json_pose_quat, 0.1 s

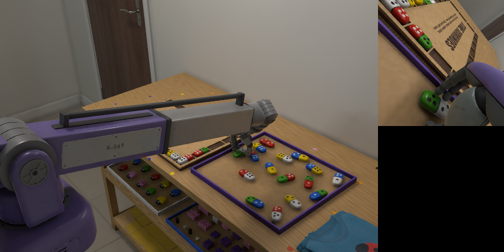R 824 85 31, 12 0 -99, 4 100 0, 42, tips 15 19 122, 24 76 123, 6 76 123, -8 31 78, -18 32 70. Base. Camera -158 -793 883, 56 67 -49, 74 -67 -6
{"arm": {"position": [0.824, 0.085, 0.031], "rotation": [0.062, 0.021, 0.998, 0.000], "gripper": 0.042, "thumb": [0.015, 0.019, 0.122], "index": [0.024, 0.076, 0.123], "middle": [0.006, 0.076, 0.123], "ring": [-0.008, 0.031, 0.078], "little": [-0.018, 0.032, 0.070]}, "base": [0.000, 0.000, 0.000]}

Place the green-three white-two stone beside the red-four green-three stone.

{"arm": {"position": [0.823, 0.090, 0.032], "little": [-0.018, 0.033, 0.070]}}
